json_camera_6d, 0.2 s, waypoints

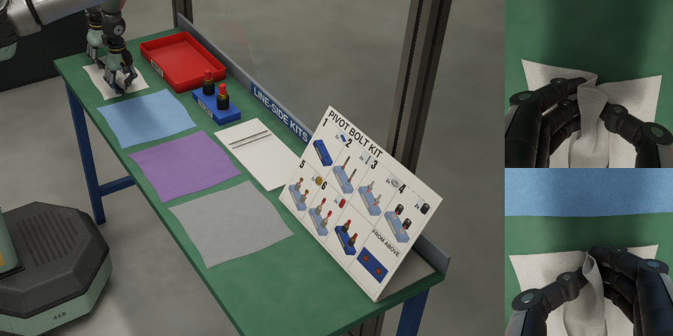R -443 -276 2213, 0 77 64, -87 32 -38, 0, tips 0 -6 139, 23 10 143, 0 11 144, -23 13 144. L -535 -379 2337, -1 77 64, 85 -33 41, 0, tips 0 13 140, 23 -11 144, 0 -5 144, -23 -6 143. Base. Camera 1224, 0 -77 -64
{"right": {"position": [-0.443, -0.276, 2.213], "rotation": [0.501, 0.558, -0.662, -0.866, 0.322, -0.383], "gripper": 0.000, "thumb": [0.000, -0.006, 0.139], "index": [0.023, 0.010, 0.143], "middle": [0.000, 0.011, 0.144], "ring": [-0.023, 0.013, 0.144]}, "left": {"position": [-0.535, -0.379, 2.337], "rotation": [-0.521, -0.554, 0.650, 0.853, -0.326, 0.407], "gripper": 0.000, "thumb": [0.000, 0.013, 0.140], "index": [0.023, -0.011, 0.144], "middle": [0.000, -0.005, 0.144], "ring": [-0.023, -0.006, 0.143]}, "base": [0.000, 0.000, 0.000]}

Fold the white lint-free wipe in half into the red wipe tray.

{"right": {"position": [-0.443, -0.274, 2.214], "rotation": [0.500, 0.559, -0.662, -0.866, 0.323, -0.382], "gripper": 0.001, "thumb": [0.000, -0.010, 0.142], "index": [0.023, 0.012, 0.145], "middle": [0.000, 0.010, 0.145], "ring": [-0.023, 0.015, 0.145]}, "left": {"position": [-0.535, -0.378, 2.339], "rotation": [-0.520, -0.552, 0.652, 0.854, -0.327, 0.404], "gripper": 0.000, "thumb": [0.000, 0.014, 0.141], "index": [0.023, -0.005, 0.144], "middle": [0.000, -0.001, 0.144], "ring": [-0.023, -0.004, 0.144]}, "base": [0.000, 0.000, 0.000]}
